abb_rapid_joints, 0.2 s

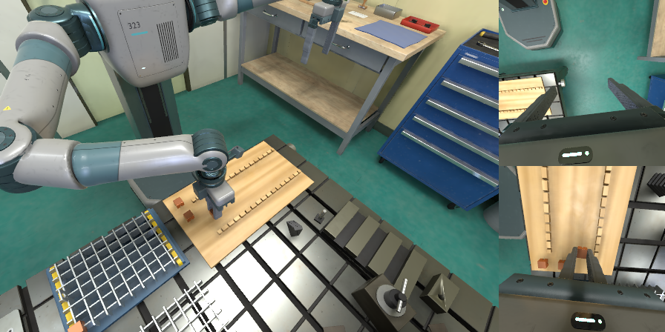R joints 83 33 -87 94 -96 89 -23, 642 -166 68, 0 0 -100, 99 -11 0, 23. L joints 119 72 -96 111 -74 107 -139, 480 450 300, 0 0 -100, 0 100 0, 128. Torso joints 585. Base. Camera 907 -340 662, -42 48 -77, 69 72 8
T_ROB_R: MoveAbsJ [83.2,32.9,-87.4,93.5,-95.8,89.2,-23.2], vmax, fine, tool0;
T_ROB_R: g_MoveTo 23.1;
T_ROB_L: MoveAbsJ [118.5,71.9,-95.6,111.4,-73.6,106.6,-138.5], vmax, fine, tool0;
T_ROB_L: g_MoveTo 128.0;
Set_torso [584.7];
Set_base [0.0,0.0,0.0];

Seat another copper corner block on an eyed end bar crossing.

T_ROB_R: MoveAbsJ [85.8,37.2,-85.9,97.2,-93.0,92.0,-24.0], vmax, fine, tool0;
T_ROB_R: g_MoveTo 0.1;
T_ROB_L: MoveAbsJ [118.6,71.9,-95.6,111.4,-73.6,106.6,-138.5], vmax, fine, tool0;
